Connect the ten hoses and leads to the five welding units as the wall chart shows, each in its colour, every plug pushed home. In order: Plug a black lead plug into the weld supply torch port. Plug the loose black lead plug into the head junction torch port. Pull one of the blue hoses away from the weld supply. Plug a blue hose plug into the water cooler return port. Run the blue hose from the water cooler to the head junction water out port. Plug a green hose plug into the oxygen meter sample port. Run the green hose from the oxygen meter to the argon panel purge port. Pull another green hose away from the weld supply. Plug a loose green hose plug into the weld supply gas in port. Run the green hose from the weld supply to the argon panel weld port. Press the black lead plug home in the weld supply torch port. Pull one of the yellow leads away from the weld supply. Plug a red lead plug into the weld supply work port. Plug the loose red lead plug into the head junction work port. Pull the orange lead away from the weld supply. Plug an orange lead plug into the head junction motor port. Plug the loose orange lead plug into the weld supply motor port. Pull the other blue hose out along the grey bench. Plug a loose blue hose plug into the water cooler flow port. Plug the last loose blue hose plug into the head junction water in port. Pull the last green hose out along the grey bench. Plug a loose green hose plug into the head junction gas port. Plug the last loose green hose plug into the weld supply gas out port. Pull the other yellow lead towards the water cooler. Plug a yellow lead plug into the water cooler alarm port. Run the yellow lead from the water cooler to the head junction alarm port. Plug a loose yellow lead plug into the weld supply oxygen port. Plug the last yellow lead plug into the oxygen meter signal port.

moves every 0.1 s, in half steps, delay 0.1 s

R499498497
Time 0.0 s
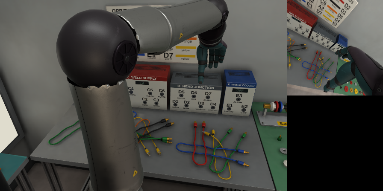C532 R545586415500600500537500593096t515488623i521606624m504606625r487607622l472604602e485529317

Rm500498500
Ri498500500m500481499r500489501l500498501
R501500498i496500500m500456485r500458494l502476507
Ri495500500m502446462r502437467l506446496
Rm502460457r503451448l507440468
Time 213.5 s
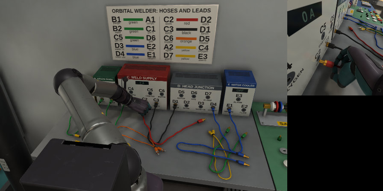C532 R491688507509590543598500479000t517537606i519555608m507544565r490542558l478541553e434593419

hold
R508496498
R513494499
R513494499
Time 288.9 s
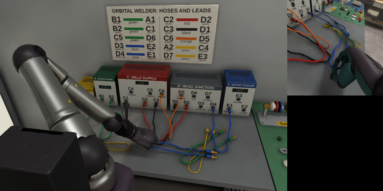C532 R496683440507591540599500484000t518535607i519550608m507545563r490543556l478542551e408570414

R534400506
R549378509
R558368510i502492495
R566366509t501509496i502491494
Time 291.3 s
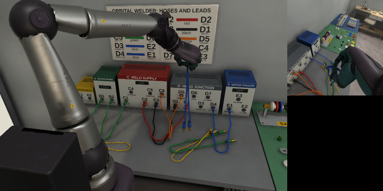C532 R539598450507591540599500483000t518536607i519550608m507545563r490543556l478542551e439533378

Rt501507497i502493495
hold
hold
hold
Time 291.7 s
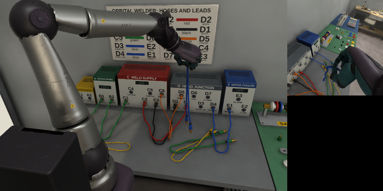C532 R539597450507591540599500483000t518535607i519550609m507545563r490543556l478542551e439533378

R501498503501524506500
R504498508505550511500
R507498519507570514500
R510502525508580517500t501508496i502492494
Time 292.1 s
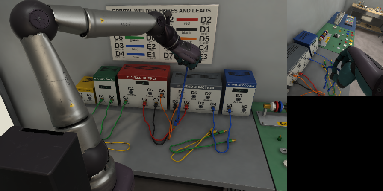C532 R539597450509591540596502473000t518535607i519550609m507545563r490543556l478542551e436535383

R512502532511584517500t501509495i502491493
R516502537512586515500t501511495i502490493
R520502546511588512500t501512494i503489492
R523502553509588508500t501513493i502488491
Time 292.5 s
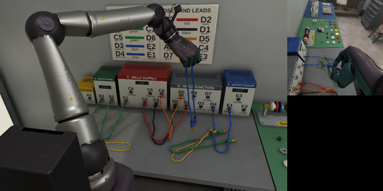C532 R541597455519590539574513434000t518536607i520550609m507545563r490543556l478542551e434546404

R529502562507586504500t501514492i503487490
R532502569503580502500
R532502569502556501500
R529504565499532502500
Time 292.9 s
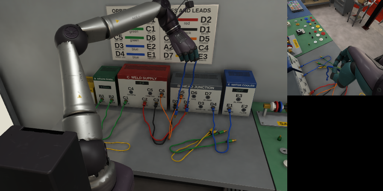C532 R545597465534589530535518408000t518536607i519550609m507545563r490543556l478542551e445560423

R528502556
R525500550
R522498543
R518502538t501510495i502490493
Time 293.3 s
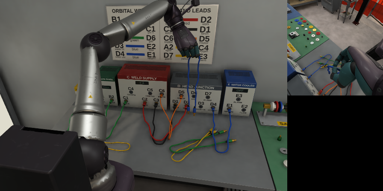C532 R550597475537590524521517404000t518536607i519550609m507545563r490543556l478542551e459568431

R514520530t501511494i502489492
R509544523t501508496i502492494
R507564512t500507497i501493495
R503576502
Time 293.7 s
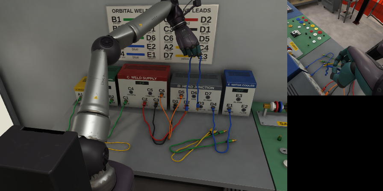C532 R552600481537590524521517404000t518536607i519550609m507545563r490543556l478542551e466572433

R501584491
R502586482498500499500
R504586469t500508496i501491494
R507586452497502498500t500510495i501490493e461522513
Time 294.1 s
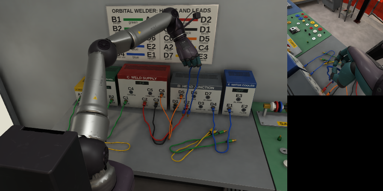C532 R553613481537590524522517404000t518536607i520551609m507545563r490543556l478542551e461575435

R512580431496502499500t500507496i501492494
R516574410496502499500
R519568395496502499500
R520566386496504499500t501508496i502491494
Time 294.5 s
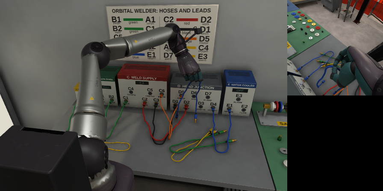C532 R555627472537590522521515403000t518536607i520551609m507545563r490543556l478542551e455577436

R521568384494504498500t501510495i502490493
R522572383t501511494i502489492
R521578380493502500500t501512493i503488491
R521584380493504500500t501513492i503487490
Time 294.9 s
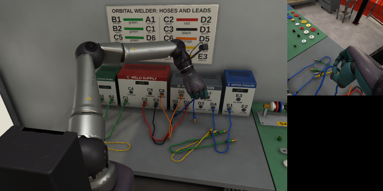C532 R558638454538590520520513403000t518536607i519551609m507545563r490543556l478542551e450577435

R521586380493504500500t502514492
R523590381494504498500
R522590383492504497500e521536519
R520594389491504499500e527542520
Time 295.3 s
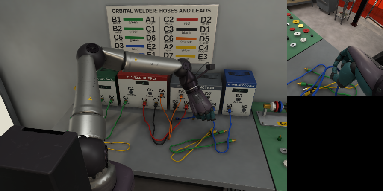C532 R562652435539591516518509402000t518536607i519550609m507545563r490543556l478542551e451579436

R518596399491504499500e533550522
R517600408
R516604417494504498500
R515604422491504499500
